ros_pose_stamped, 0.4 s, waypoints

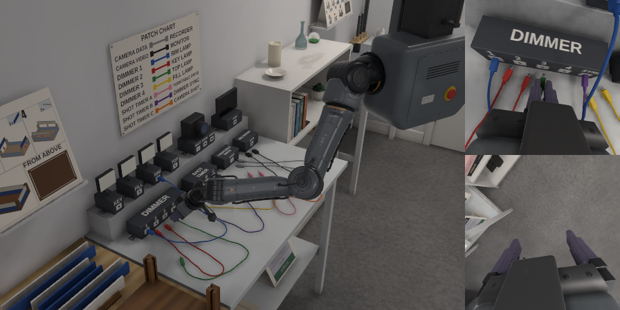R 448 -490 176, 0 0 -100, 0 -100 0, 94. L 326 722 37, 56 32 -77, 50 -86 0, 11. Base. Camera -1008 1194 1126, 76 -40 -51, -47 -88 0
right_pose: {position: {x: 0.4484, y: -0.4896, z: 0.1759}, orientation: {x: -1.000, y: 0.000, z: 0.000, w: 0.000}}
right_gripper: {position: 0.0940}
left_pose: {position: {x: 0.3262, y: 0.7224, z: 0.0373}, orientation: {x: -0.907, y: -0.245, z: -0.330, w: 0.088}}
left_gripper: {position: 0.0108}
base: {forward: 0.0000, left: 0.0000, turn_left: 0.000}

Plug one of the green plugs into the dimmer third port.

right_pose: {position: {x: 0.4484, y: -0.4895, z: 0.1759}, orientation: {x: -1.000, y: 0.000, z: 0.000, w: 0.000}}
left_pose: {position: {x: 0.3413, y: 0.7368, z: 0.0391}, orientation: {x: -0.907, y: -0.244, z: -0.333, w: 0.089}}
left_gripper: {position: 0.0000}
base: {forward: 0.0001, left: 0.0001, turn_left: 0.000}
